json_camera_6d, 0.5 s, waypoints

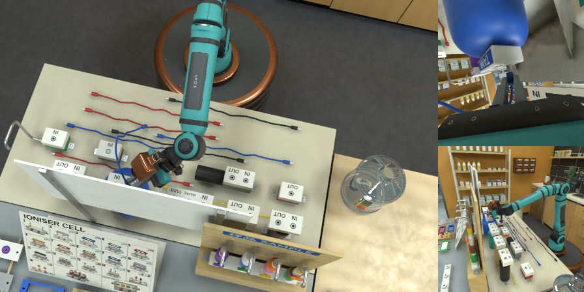R -274 119 1522, -84 52 18, 46 84 -28, 12. Base. Camera 2494, 5 -33 -94
{"arm": {"position": [-0.274, 0.119, 1.522], "rotation": [0.296, 0.146, 0.944, 0.463, 0.843, -0.275], "gripper": 0.012}, "base": [0.000, 0.000, 0.000]}

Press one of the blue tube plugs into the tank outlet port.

{"arm": {"position": [-0.276, 0.126, 1.544], "rotation": [0.296, 0.142, 0.945, 0.465, 0.842, -0.272], "gripper": 0.000}, "base": [0.000, 0.000, 0.000]}
